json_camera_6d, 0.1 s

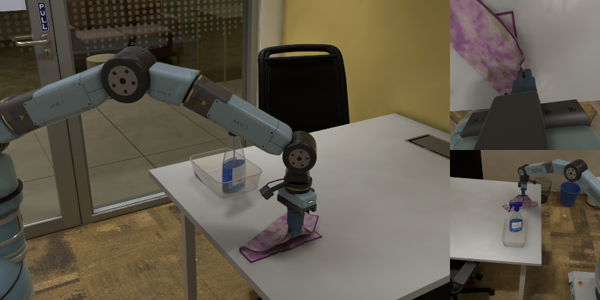R 180 208 1262, 0 91 40, 55 34 -76, 3. Camera 1498, 0 -92 -40
{"arm": {"position": [0.180, 0.208, 1.262], "rotation": [0.834, -0.226, 0.504, 0.552, 0.336, -0.763], "gripper": 0.003}}

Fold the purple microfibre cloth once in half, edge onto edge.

{"arm": {"position": [0.168, 0.203, 1.252], "rotation": [0.906, -0.171, 0.388, 0.424, 0.361, -0.831], "gripper": 0.004}}
